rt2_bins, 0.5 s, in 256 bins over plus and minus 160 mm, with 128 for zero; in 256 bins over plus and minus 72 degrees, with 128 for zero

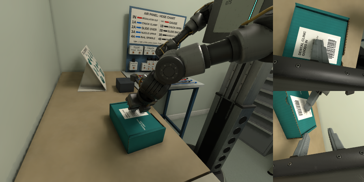R 536 13 157, 88 38 -27, 27 6 96, 47. L 635 117 90, 14 -59 -80, -97 -22 0, 0. Base. Camera 769 578 394, -26 -87 -41, -96 25 10

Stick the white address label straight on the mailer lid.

0 129 100 146 128 128 128 69 100 122 126 128 128 128 255 128 128 128
